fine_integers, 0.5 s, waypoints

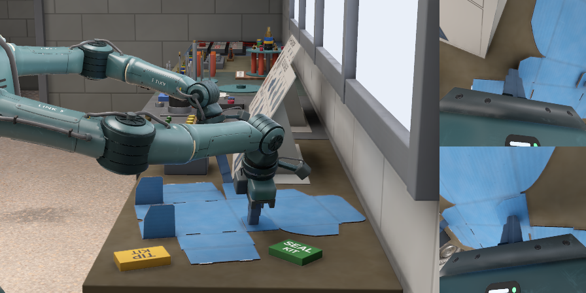R 608 -86 819, 1 38 -92, -3 -92 -38, 0. L 612 167 828, 24 -20 -95, -2 -98 20, 0. Base. Camera 253 -1442 1305, 20 95 -23, 98 -21 0
60816,-8645,81895,-27470,388,-62,0,61184,16722,82849,29204,10,3527,0,0,0,0

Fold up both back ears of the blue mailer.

60770,-8481,80601,-27411,539,56,18,61309,11508,84856,27508,-43,1767,18,1,5,-1
